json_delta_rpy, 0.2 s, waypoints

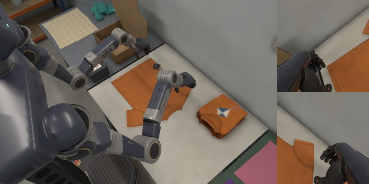R 618 -99 113, 4 0 -100, 100 4 4, 46, tips 15 16 125, 21 77 125, 4 77 125, -12 78 122, -27 80 109. L 609 222 94, 0 0 -100, -100 0 0, 46, tips 15 -16 124, 21 -77 126, 4 -78 126, -12 -78 122, -27 -80 109. Base. Camera 126 -515 1046, 27 48 -83, 80 -60 -8

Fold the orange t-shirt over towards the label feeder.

{"right": {"position": {"x": -6.9, "y": -7.6, "z": -15.8}, "rotation": {"roll": 0.1, "pitch": 2.1, "yaw": -1.5}, "thumb": {"thumb_x": 0.1, "thumb_y": -0.1, "thumb_z": 0.0}, "index": {"index_x": -0.1, "index_y": 0.2, "index_z": 0.2}, "middle": {"middle_x": 0.0, "middle_y": -0.2, "middle_z": 0.1}, "ring": {"ring_x": 0.0, "ring_y": -0.4, "ring_z": 0.0}, "little": {"little_x": 0.1, "little_y": -0.1, "little_z": 0.0}}, "left": {"position": {"x": 0.1, "y": 0.0, "z": 0.1}, "rotation": {"roll": 0.0, "pitch": -0.1, "yaw": 0.0}, "thumb": {"thumb_x": 0.1, "thumb_y": 0.3, "thumb_z": 0.0}, "index": {"index_x": 0.0, "index_y": -0.3, "index_z": 0.2}, "middle": {"middle_x": 0.0, "middle_y": 0.1, "middle_z": 0.0}, "ring": {"ring_x": 0.0, "ring_y": 0.2, "ring_z": 0.0}, "little": {"little_x": 0.1, "little_y": 0.1, "little_z": 0.0}}}
